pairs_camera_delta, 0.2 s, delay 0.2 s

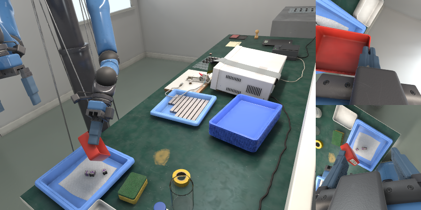R -376 -3 578, 21 92 33, -98 22 3, 94. L -207 116 700, -12 96 -26, -8 -27 -96, 2. Camera 632, -11 -85 -52

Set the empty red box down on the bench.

R: position x=+0 y=+0 z=+0 | L: position x=+73 y=-14 z=+17 rotation rx=+4.2 ry=+11.0 rz=-12.4 grip=-2
